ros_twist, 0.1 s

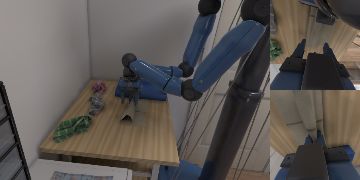R 453 -119 30, 0 1 -100, 98 -18 0, 18. L 474 -1 107, -6 2 -100, -99 15 6, 63. Base. Camera 480 828 583, -3 -90 -44, -100 0 6

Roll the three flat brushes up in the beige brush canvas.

right_twist: {linear: {x: 0.000, y: 0.000, z: 0.000}, angular: {x: 0.00, y: 0.00, z: 0.00}}
right_gripper: {position: 0.015}
left_twist: {linear: {x: -0.016, y: -0.005, z: -0.067}, angular: {x: -0.03, y: -0.10, z: -0.08}}
left_gripper: {position: 0.060}
cmd_vel: {linear: {x: 0.000, y: 0.000}, angular: {z: 0.00}}
